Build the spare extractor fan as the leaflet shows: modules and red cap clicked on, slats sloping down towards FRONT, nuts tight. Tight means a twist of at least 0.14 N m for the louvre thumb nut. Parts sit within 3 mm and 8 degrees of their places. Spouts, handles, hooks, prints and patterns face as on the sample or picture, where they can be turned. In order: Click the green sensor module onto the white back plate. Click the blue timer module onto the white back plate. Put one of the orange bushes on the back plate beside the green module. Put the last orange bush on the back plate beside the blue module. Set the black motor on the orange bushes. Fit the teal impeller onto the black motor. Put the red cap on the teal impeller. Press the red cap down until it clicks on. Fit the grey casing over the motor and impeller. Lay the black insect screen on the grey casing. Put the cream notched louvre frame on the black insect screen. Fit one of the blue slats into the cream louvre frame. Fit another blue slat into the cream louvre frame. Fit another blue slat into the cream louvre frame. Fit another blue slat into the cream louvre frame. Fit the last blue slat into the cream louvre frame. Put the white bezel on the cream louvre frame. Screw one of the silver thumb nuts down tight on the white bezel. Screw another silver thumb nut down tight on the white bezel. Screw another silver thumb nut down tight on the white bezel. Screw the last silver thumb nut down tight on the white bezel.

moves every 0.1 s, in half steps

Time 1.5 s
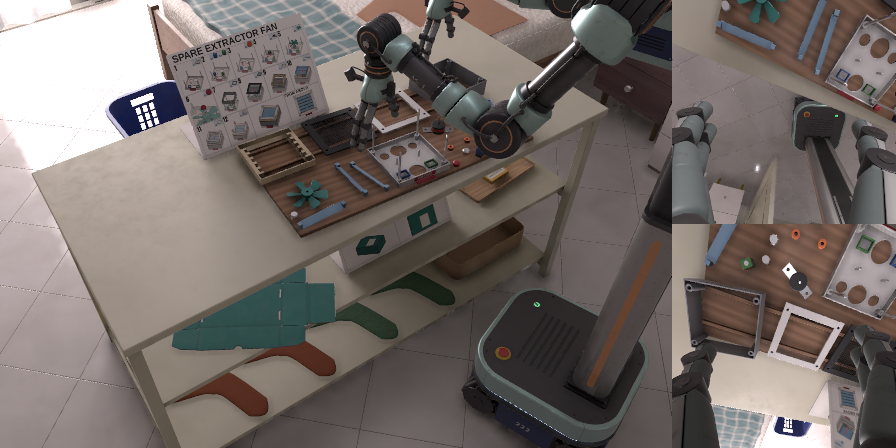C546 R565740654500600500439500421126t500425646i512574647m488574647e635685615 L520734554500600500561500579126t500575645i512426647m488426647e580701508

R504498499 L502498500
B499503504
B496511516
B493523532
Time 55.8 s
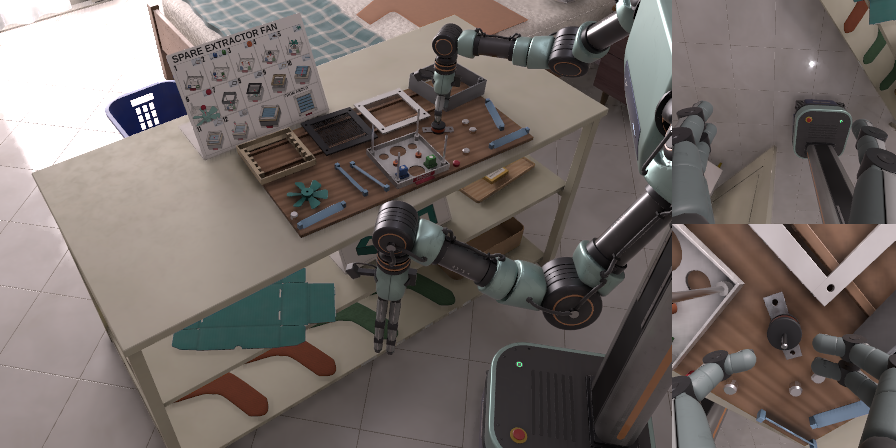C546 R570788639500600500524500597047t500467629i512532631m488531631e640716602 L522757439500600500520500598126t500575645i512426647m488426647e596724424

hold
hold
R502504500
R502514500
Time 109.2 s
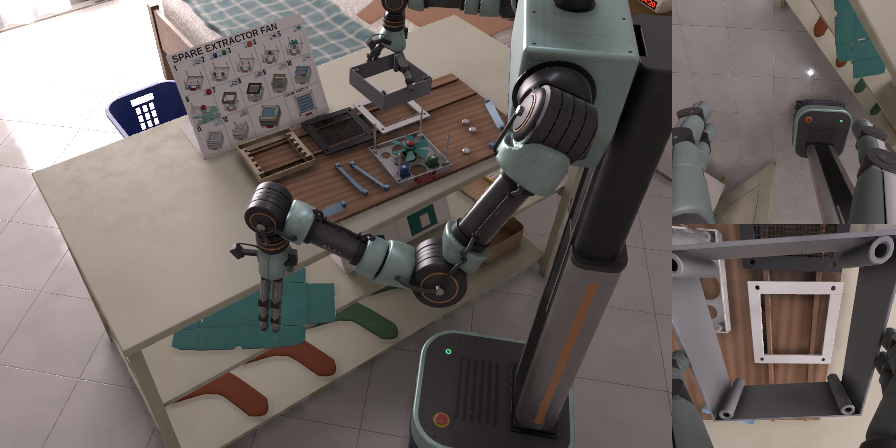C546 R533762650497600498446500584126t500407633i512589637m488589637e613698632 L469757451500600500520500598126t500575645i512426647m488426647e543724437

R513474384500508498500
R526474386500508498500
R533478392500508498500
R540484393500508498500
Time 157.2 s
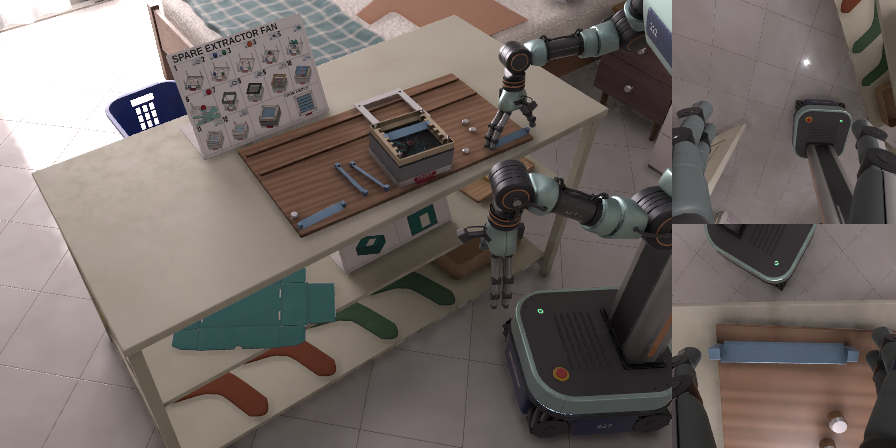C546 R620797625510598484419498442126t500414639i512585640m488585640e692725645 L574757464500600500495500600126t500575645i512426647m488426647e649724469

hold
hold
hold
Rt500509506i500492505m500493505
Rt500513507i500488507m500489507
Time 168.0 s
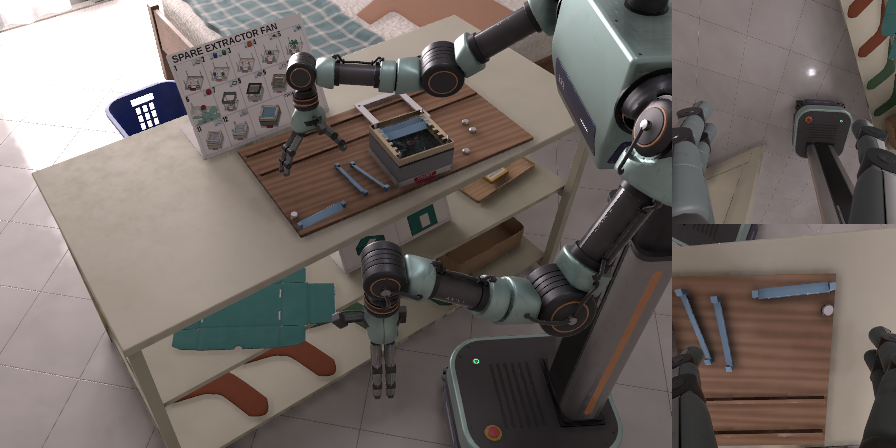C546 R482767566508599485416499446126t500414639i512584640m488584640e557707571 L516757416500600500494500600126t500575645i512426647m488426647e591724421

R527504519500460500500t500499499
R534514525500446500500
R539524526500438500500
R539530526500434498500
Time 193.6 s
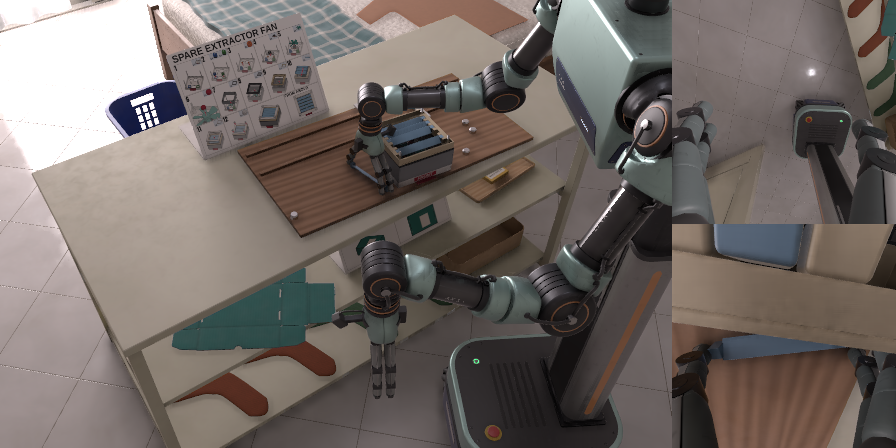C546 R516797586498600498562500422126t500423644i512581643m488571647e597728585 L516757416500600500494500600126t500575645i512426647m488426647e591724422

hold
hold
R502500500
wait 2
R502488498
R502474498
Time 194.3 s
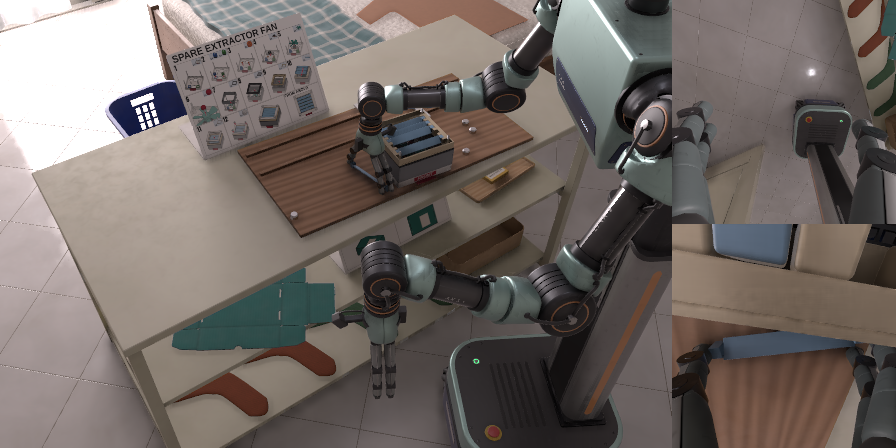C546 R516796586498600498562500422126t500423644i512581643m488570648e597729585 L516757416500600500494500600126t500575645i512426647m488426647e591724422

R500458502500504500500
R502448502500512500500
R502444500500528500500
R502442500500544500500
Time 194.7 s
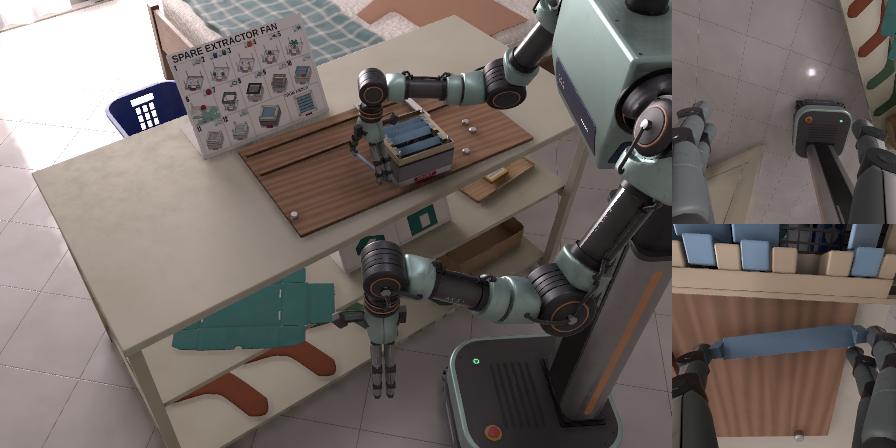C546 R517787586497600498553500415126t500423644i512581643m488570648e598728588 L516757416500600500494500600126t500575645i512426647m488426647e591724422

R502434500500558500500t500507503i500488505
R504426501500566500500
R511424506498570500500
R523432511498572500500
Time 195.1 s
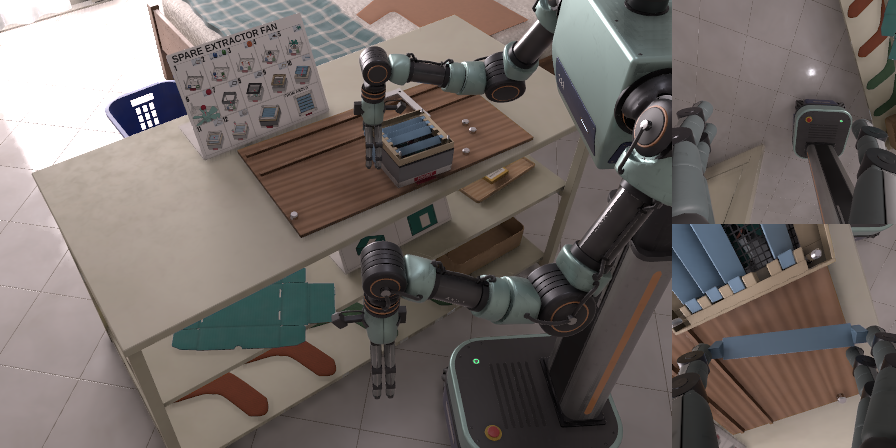C546 R518770587496600499503500400126t500423644i512580643m488570648e598726592 L516757416500600500494500600126t500575645i512426647m488426647e591724422

R543444519500574500500
R559464524500572498500
R566486528500572498500
R568502530500572500500
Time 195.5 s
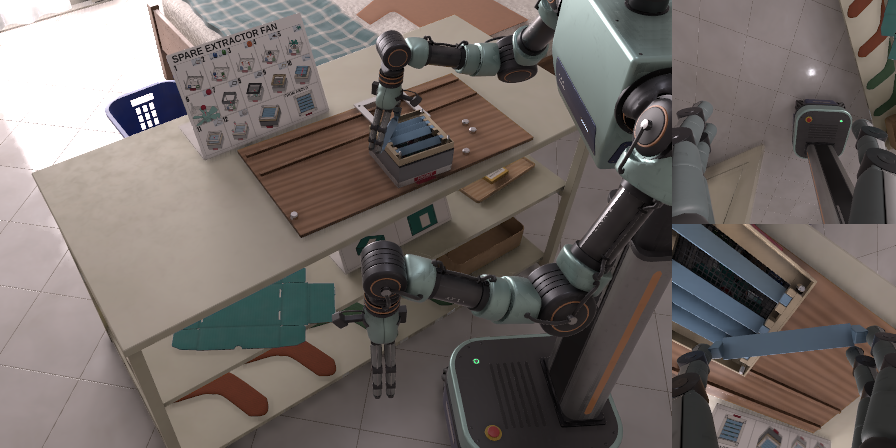C546 R530764592497600502451500413126t500423644i512580643m488570648e607722605 L516757416500600500494500600126t500575645i512426647m488426647e591724421

R569512532500572500500
R566518530498570500500
R563522527498568500500
R554522523500560498500
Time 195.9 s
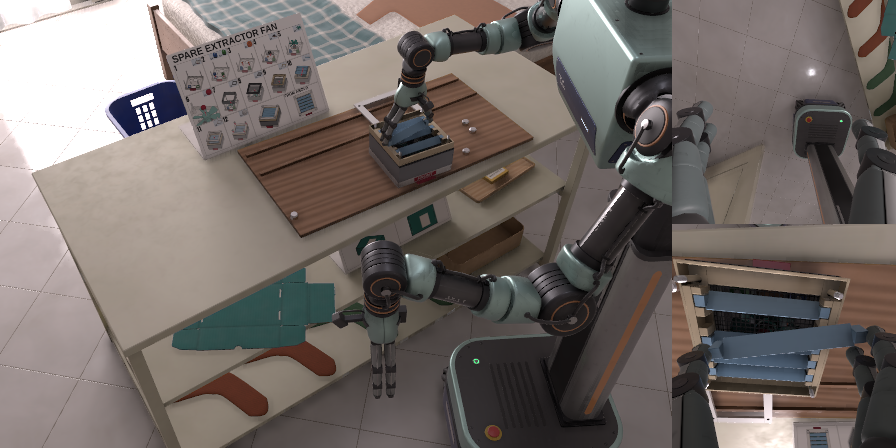C546 R544769598498600503415499448126t500423644i512580643m488570648e620710620 L516757417500600500494500600126t500575645i512426647m488426647e591724422

R538520516500544498500
R523516509500526500500
R511508504t500506502i500487505
hold
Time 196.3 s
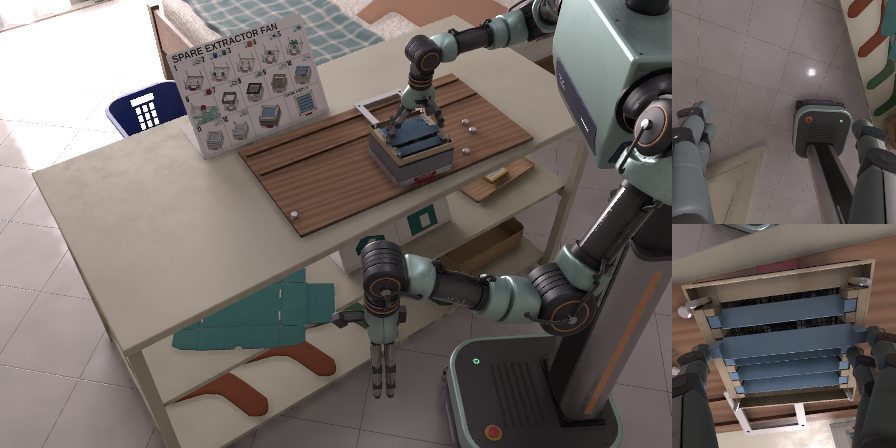C546 R548772600499600503407500463126t500423644i512580643m488570648e624705624 L516757416500600500494500600126t500575645i512426647m488426647e591724422

R502498500500500500500
hold
hold
R504500499498500502500
R504504499497500505500
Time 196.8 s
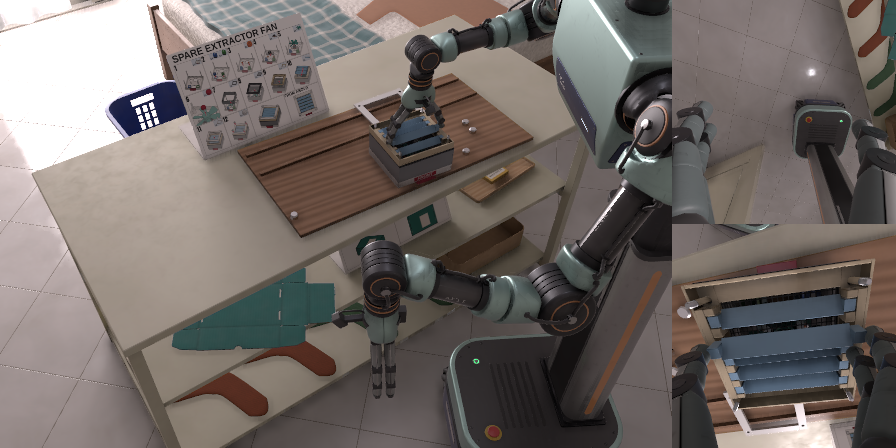C546 R548772600498600503407499463126t500422644i512579644m488570648e624705624 L516757417500600500494500600126t500575645i512426647m488426647e591724422

R504506499
R504506501500500502500
hold
R504500501
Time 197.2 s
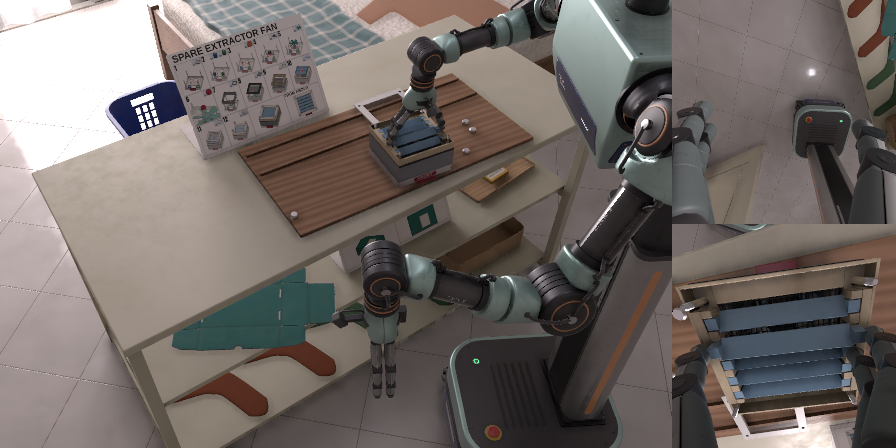C546 R548774601496600502407497463126t500422644i512579644m488570648e625704624 L516757417500600500494500600126t500575645i512426647m488426647e591724422

R504500501502500498500
R504502499503500495500
hold
R502498500500500500500
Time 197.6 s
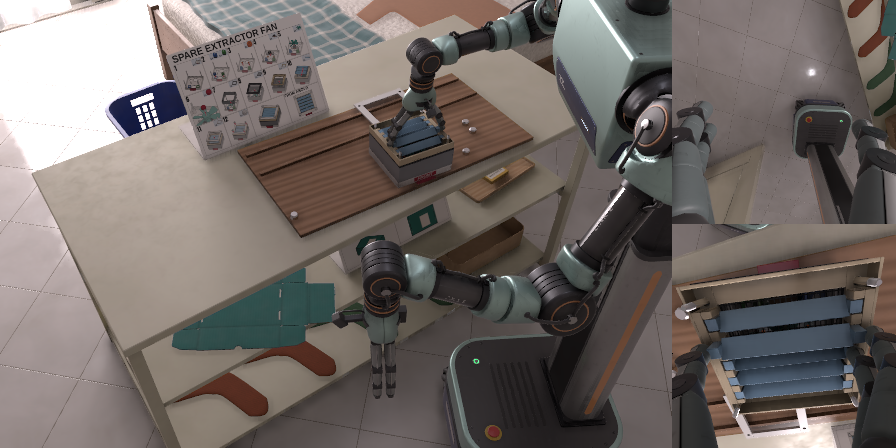C546 R548774601498600503407499463126t500422644i512579644m488570648e625706623 L516757416500600500494500600126t500575645i512426647m488426647e591724422

hold
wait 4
Ri500489504m500498500
Rt500503501i500495502m500499500
Rt500499500i500501500m500501500
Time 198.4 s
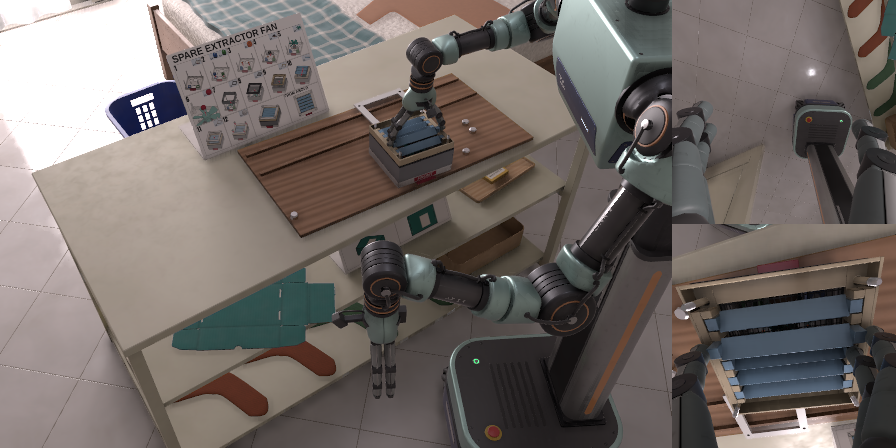C546 R548774601498600503407499463126t500421643i512580643m488569648e625706623 L516757416500600500494500600126t500575645i512426647m488426647e591724422

Rt500498499i500502499m500503499
Rt500497499i500503498m500504499
Rt500497498i500503497m500505498
Rt500494496i500506496m500509495
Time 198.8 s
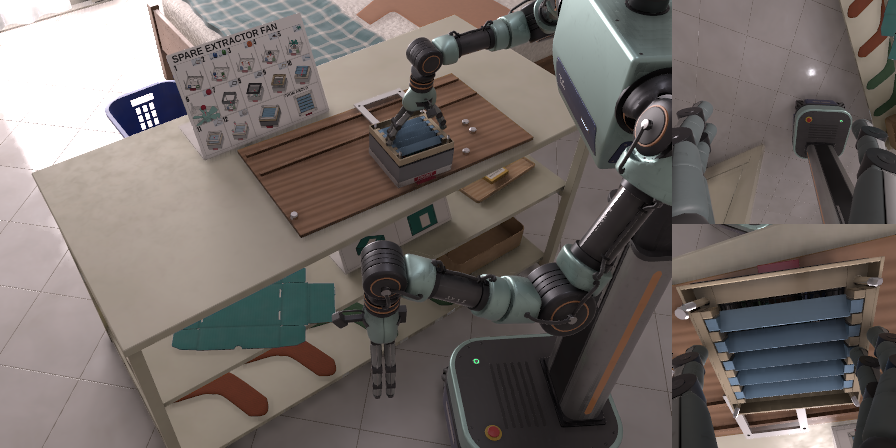C546 R548774601498600503407499463126t500418642i512583641m488574647e625706623 L516757417500600500494500600126t500575645i512426647m488426647e591724422

Rt500497497i500503498m500509495
Rt500498499i500499501
Rt500501500
Rt500501501m500502499
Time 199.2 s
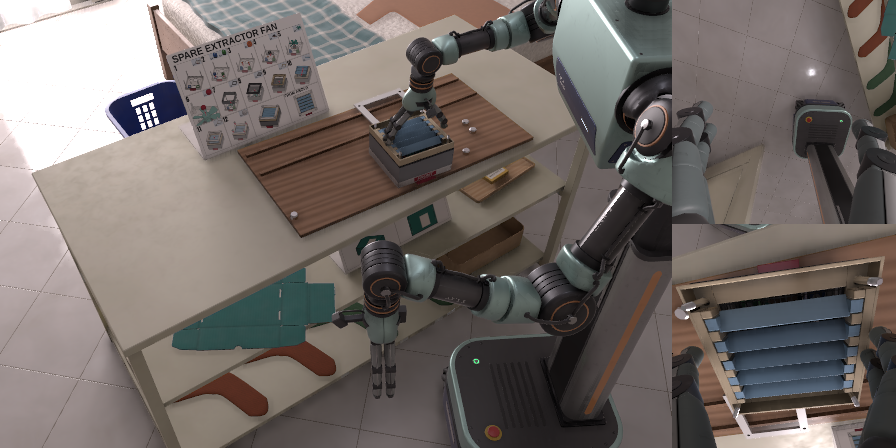C546 R548774601498600503407499463126t500416640i512583641m488581642e625706623 L516757417500600500494500600126t500575645i512426647m488426647e591724422

hold
hold
R500488502t500495497i500504497m500506496
R496478509t500487490i500513491m500514490
R481474527498498500500t500484487i500517489m500517488
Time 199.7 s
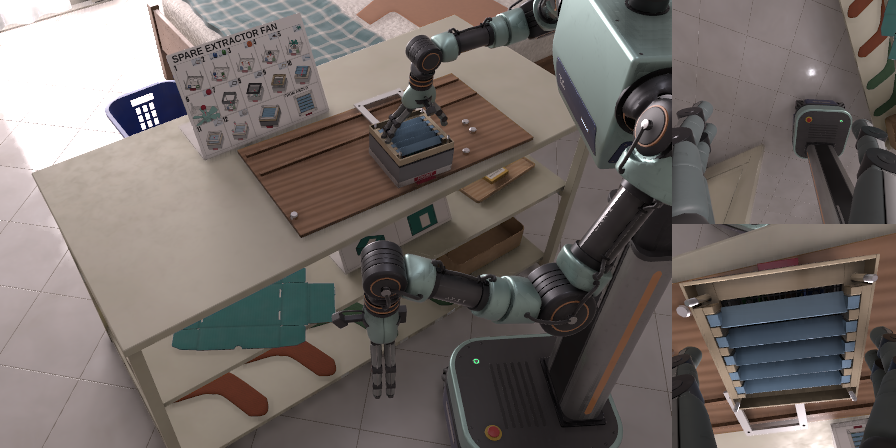C546 R548772602498600503407499463126t500412638i512587639m488587639e624703625 L516757416500600500494500600126t500575645i512426647m488426647e591724422

R463476547498496500500
R446484569500496500500
R436494582500496500500
R441502593498494500500
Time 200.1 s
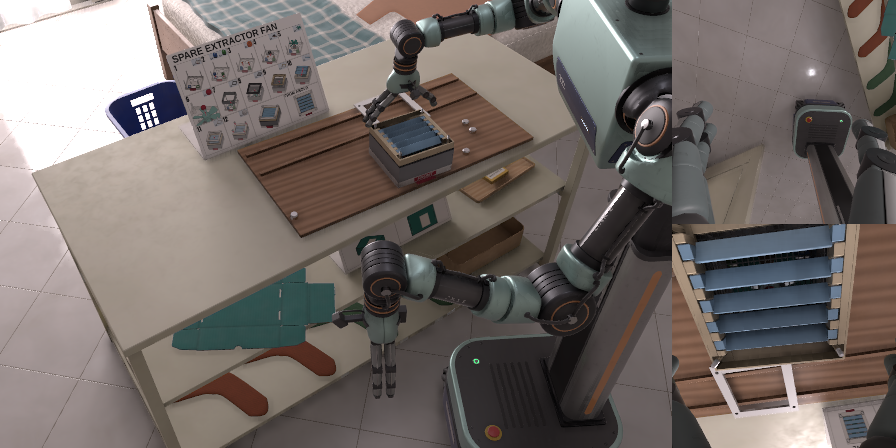C546 R537769615498600502408499460126t500400627i512600631m488597632e616700628 L516757417500600500494500600126t500575645i512426647m488426647e591724422

R451504601498494500500m500503498
R473506608500494500500
R497508613500494500500
R521512612500494500500
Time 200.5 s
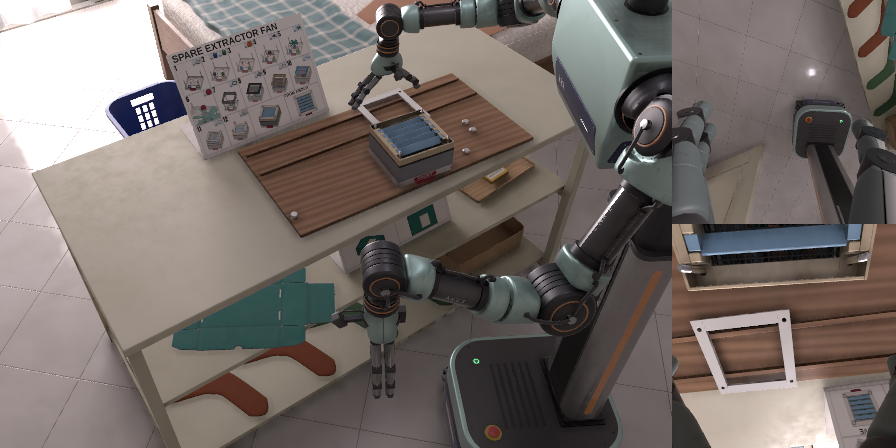C546 R530771638499600500410499456126t500400627i512600630m488599631e609698628 L516757417500600500494500600126t500575645i512426647m488426647e591724422

R534522607500494500500
R534548589500494500500
R526572562
R516580533502496500500
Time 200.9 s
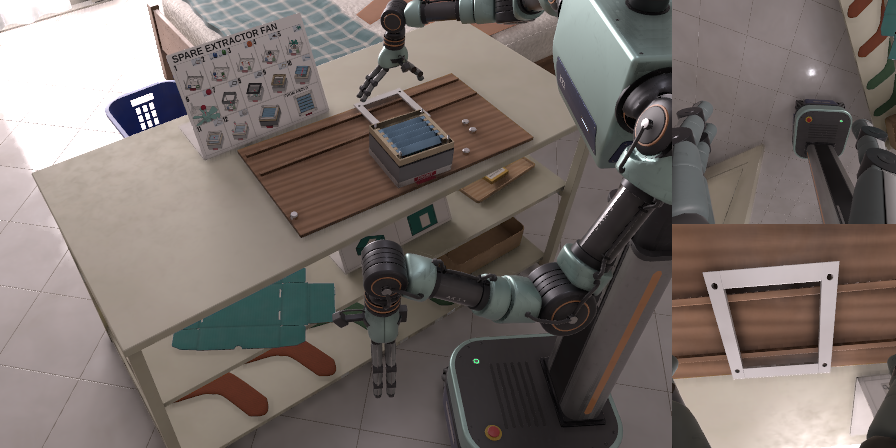C546 R536781658499600499412499453126t500400627i512600630m488599631e606699628 L516756417500600500494500600126t500575645i512426647m488426647e591724422

R507572511
R502554500
R502532498
R502514498
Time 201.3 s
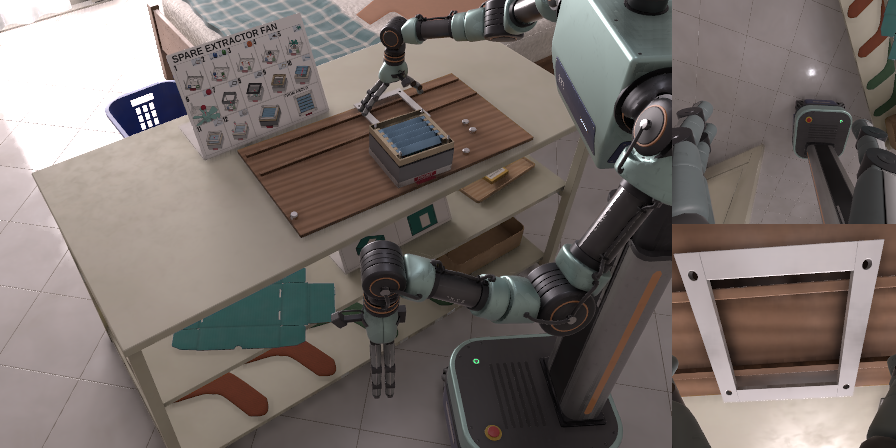C546 R537793660500600499413499451126t500400627i512600630m488599631e600705621 L516757417500600500494500600126t500575645i512426647m488426647e591724422

hold
hold
hold
hold
hold
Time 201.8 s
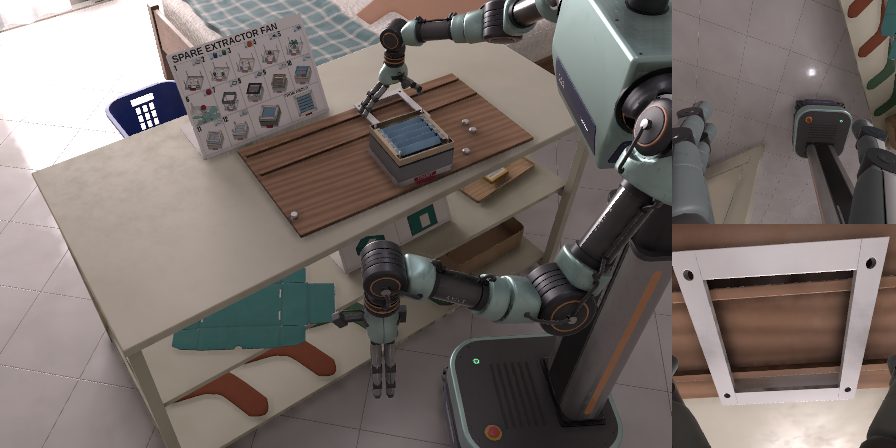C546 R536794660499600500413499451126t500400627i512600630m488599631e600706621 L516757417500600500494500600126t500575645i512426647m488426647e591724422

R503496495
hold
hold
hold
R502502498500498500500
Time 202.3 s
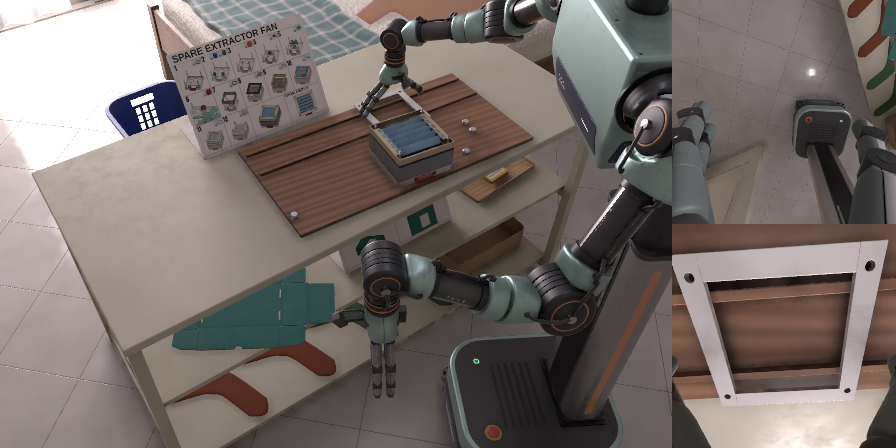C546 R537794659499600500413499451126t500400627i512600630m488599631e600706621 L516757417500600500494500600126t500575645i512426647m488426647e591724422

R502508498
R502516498
R502522498
R502518498
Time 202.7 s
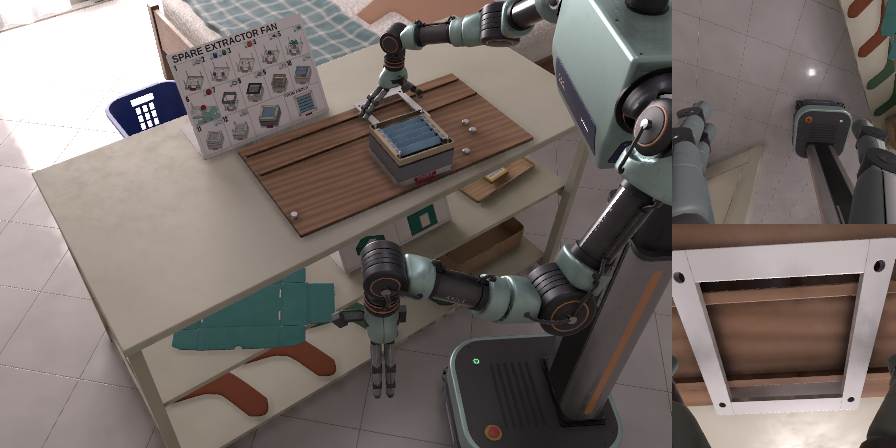C546 R537797659500600499413499451126t500400627i512600630m488599631e598707619 L516757417500600500494500600126t500575645i512426647m488426647e591724422

R503512497
hold
hold
Rt500504504i500496502m500495503
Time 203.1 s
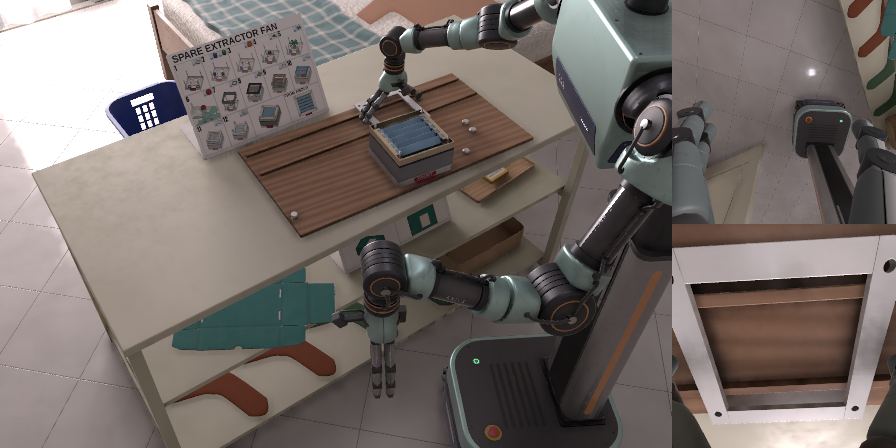C546 R537799659500600499413499451126t500400627i512600630m488599631e597708618 L516757417500600500494500600126t500575645i512426647m488426647e591724422

R502498500t500505504i500495502m500494503
Rt500505504i500495502m500494503
Rt500506505i500494503m500495503
Rt500505504i500494504m500494504
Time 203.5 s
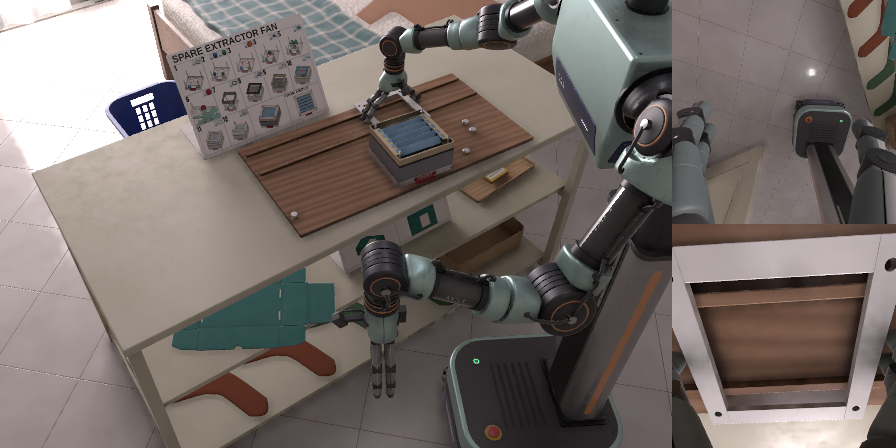C546 R537800659500600500413499451126t500405632i512593634m488592634e597708618 L516757417500600500494500600126t500575645i512426647m488426647e591724422

Rt500505504i500494504m500495504
Rt500501500i500498502m500499500
Rt500504503m500498501
Rt500508505i500496502m500495503
Rt500511506i500493503m500492504
hold
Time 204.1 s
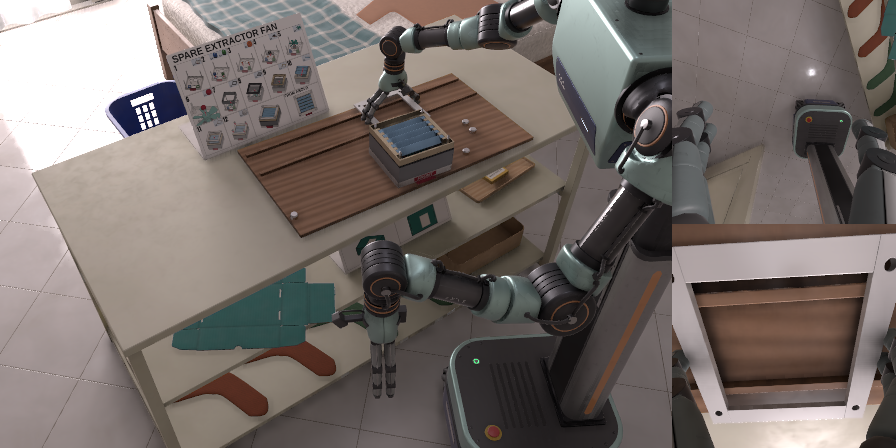C546 R537799659500600500413499451126t500409634i512590635m488590636e597708618 L516757417500600500494500600126t500575645i512426647m488426647e591724422

Rt500510506i500492504m500491505
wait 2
R502488500
R502476500
R502454500
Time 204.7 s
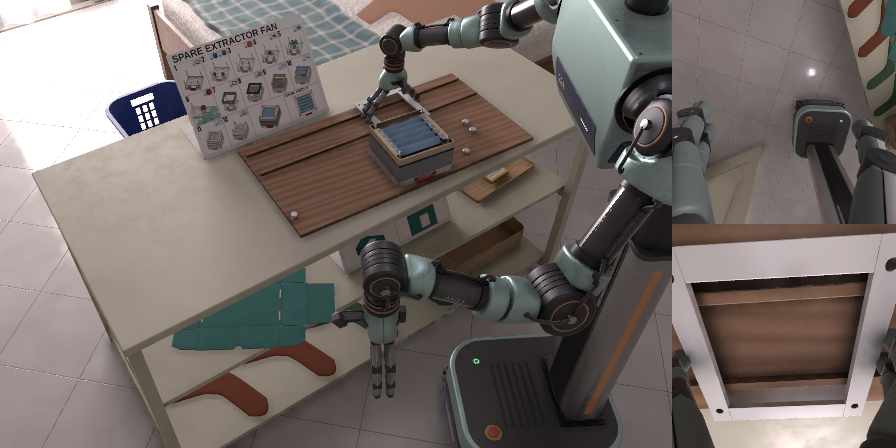C546 R536797659500600500413500451126t500408635i512590636m488590636e598707619 L516757417500600500494500600126t500575645i512426647m488426647e591724422

R504436499
R504416501
R504406499
R503412495
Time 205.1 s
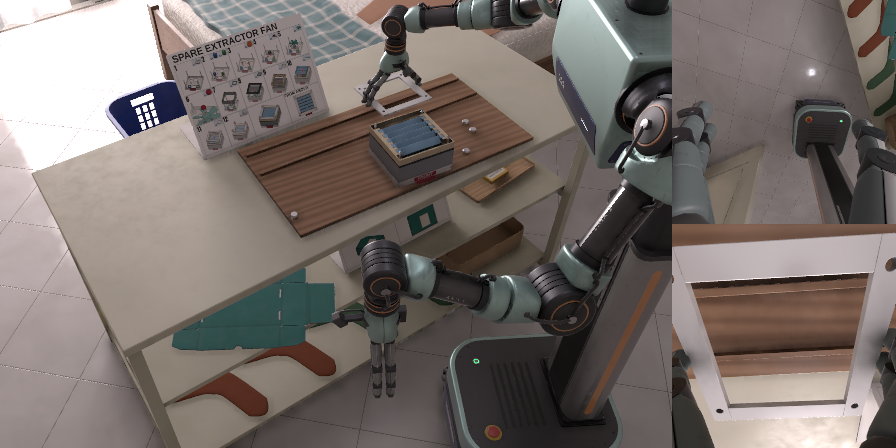C546 R537784660499600500413500451126t500408635i512590636m488590636e606699628 L516757417500600500494500600126t500575645i512426647m488426647e591724422

R501426496
R502448498
R502468500
R504484499
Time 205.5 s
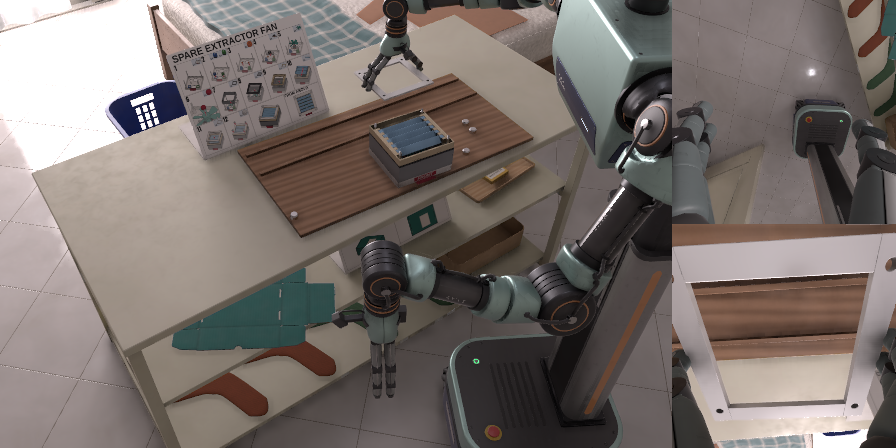C546 R537770659499600500413499451126t500408635i512590636m488590636e609690633 L516757417500600500494500600126t500575645i512426647m488426647e591724422

hold
hold
hold
R502496498 B497503496
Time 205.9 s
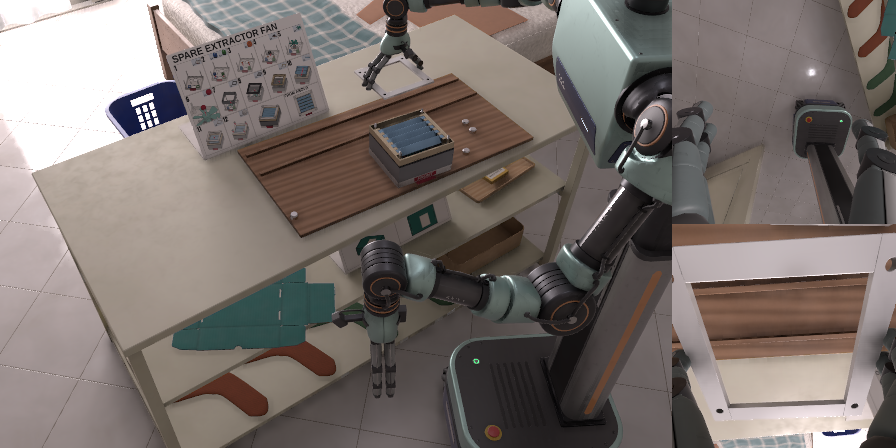C546 R537770659500600500413499451126t500408635i512590636m488590636e610689634 L516757417500600500494500600126t500575645i512426647m488426647e591724422

B489511483
B478521467
B468531452
B462537444
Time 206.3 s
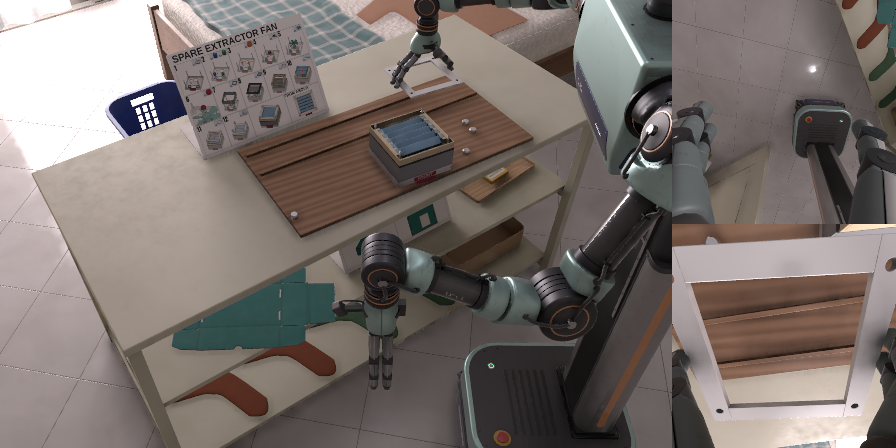C546 R558770661500600499409500458126t500408635i512590636m488590636e630688629 L516757421501600500503500600126t500575645i512426647m488426647e593724418

B461539442
B465535448
Rt500509505i500492505 B472527458
B484515475
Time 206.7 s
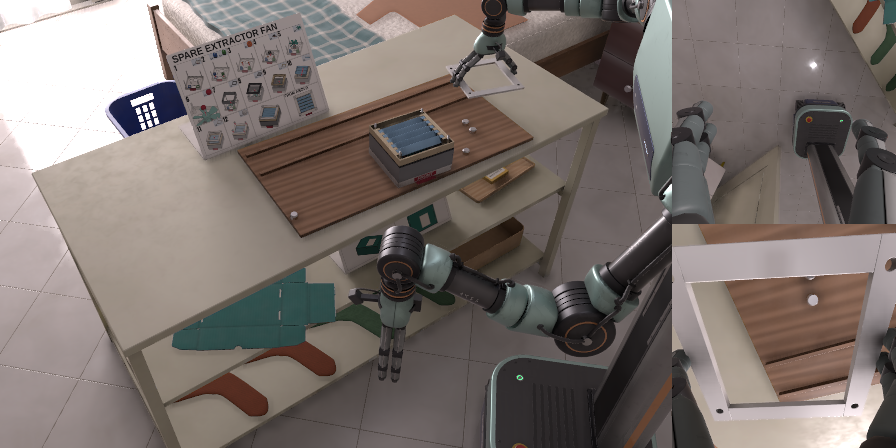C546 R604768655499600500403499474126t500408635i512590636m488590636e664689614 L523756425500600500519500598126t500575645i512426647m488426647e596724412

hold
hold
hold
hold
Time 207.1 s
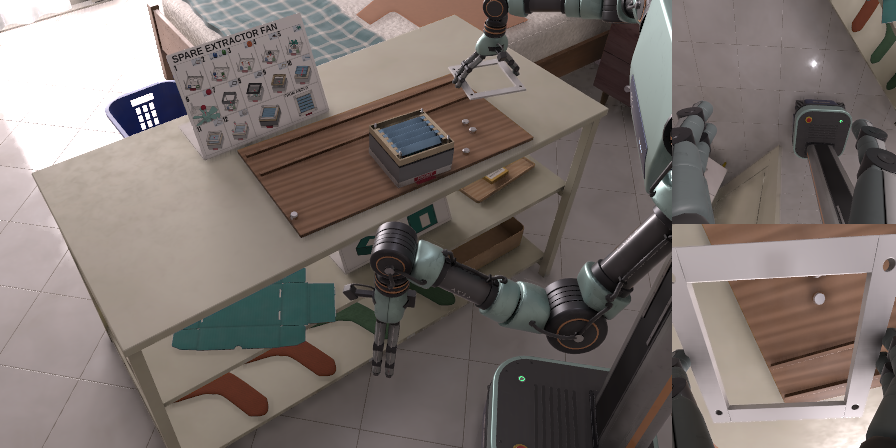C546 R603770656500600500403499475126t500408634i512590636m488590636e667690612 L521757427500600500520500598126t500575645i512426647m488426647e595724412

hold
hold
hold
hold
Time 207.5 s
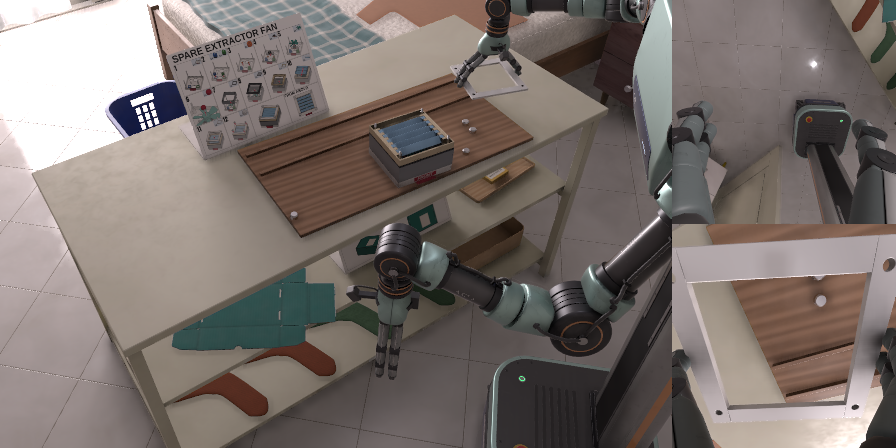C546 R604769655499600500403499474126t500408634i512590636m488590636e668689612 L522756426500600500520500598126t500575645i512426647m488426647e596724412

hold
hold
R499488494
R495478487
